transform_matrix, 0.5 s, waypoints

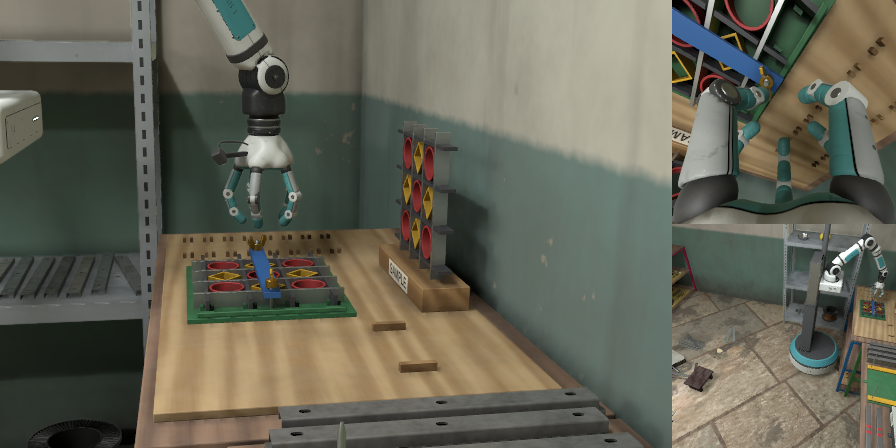R 538 240 105, 0 0 -100, 37 93 0, 65, tips 0 -40 146, 38 -12 146, 24 33 146, -24 34 147, -39 -13 146. Base. Camera 396 -1246 414, 18 96 -21, 98 -18 1
matrix: -0.930 0.367 0.002 0.538 0.367 0.930 -0.001 0.240 -0.002 0.000 -1.000 0.105; gripper: 0.065; thumb: 0.000 -0.040 0.146; index: 0.038 -0.012 0.146; middle: 0.024 0.033 0.146; ring: -0.024 0.034 0.147; little: -0.039 -0.013 0.146
base: 0.000 0.000 0.000

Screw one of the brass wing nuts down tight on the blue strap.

matrix: -0.930 0.367 -0.001 0.521 0.367 0.930 -0.002 0.203 0.000 -0.002 -1.000 0.071; gripper: 0.054; thumb: 0.000 -0.037 0.147; index: 0.035 -0.012 0.147; middle: 0.021 0.029 0.146; ring: -0.021 0.029 0.147; little: -0.035 -0.011 0.146
base: 0.000 0.001 0.000
